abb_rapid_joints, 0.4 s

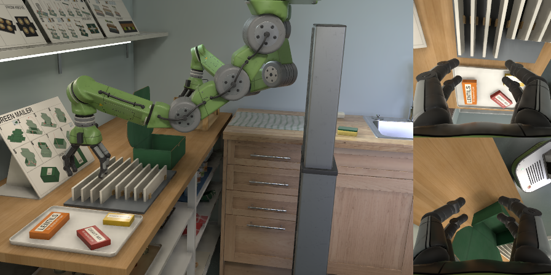R joints 36 -18 76 57 133 144 -55, 443 -410 1059, 14 9 -99, -82 57 -7, 59, tips 18 -38 146, 18 37 147, -18 38 147, -18 -37 146. L joints 14 32 10 67 126 140 115, 595 329 1001, 0 0 -100, -100 -6 0, 82, tips 18 49 147, 18 -49 147, -18 -49 146, -18 49 147. Torso joints 845. Base. Camera -15 1535 1477, 18 -95 -27, -98 -20 2
T_ROB_R: MoveAbsJ [36.1,-18.5,76.0,57.4,132.7,143.9,-54.6], vmax, fine, tool0;
T_ROB_R: g_MoveTo 59.2;
T_ROB_R: Set_thumb [18.2,-37.7,146.5];
T_ROB_R: Set_index [18.4,37.4,147.0];
T_ROB_R: Set_middle [-18.4,37.8,146.7];
T_ROB_R: Set_ring [-18.4,-37.4,146.3];
T_ROB_L: MoveAbsJ [14.4,31.6,10.4,67.3,126.0,140.5,115.0], vmax, fine, tool0;
T_ROB_L: g_MoveTo 82.2;
T_ROB_L: Set_thumb [18.4,48.8,146.5];
T_ROB_L: Set_index [18.4,-49.4,146.6];
T_ROB_L: Set_middle [-18.4,-48.7,146.5];
T_ROB_L: Set_ring [-18.4,49.3,146.7];
Set_torso [845.1];
Set_base [0.0,0.0,0.0];

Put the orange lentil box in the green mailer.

T_ROB_R: MoveAbsJ [36.3,-18.4,76.0,57.3,132.9,143.9,-54.7], vmax, fine, tool0;
T_ROB_R: g_MoveTo 59.6;
T_ROB_R: Set_index [18.4,37.8,147.0];
T_ROB_R: Set_middle [-18.4,37.6,146.7];
T_ROB_R: Set_ring [-18.4,-37.8,146.4];
T_ROB_L: MoveAbsJ [14.3,31.3,10.7,67.6,125.6,140.8,114.8], vmax, fine, tool0;
T_ROB_L: g_MoveTo 82.4;
T_ROB_L: Set_index [18.4,-49.3,146.6];
T_ROB_L: Set_middle [-18.4,-49.0,146.4];
T_ROB_L: Set_ring [-18.4,49.5,146.5];
Set_base [29.0,86.7,0.0];
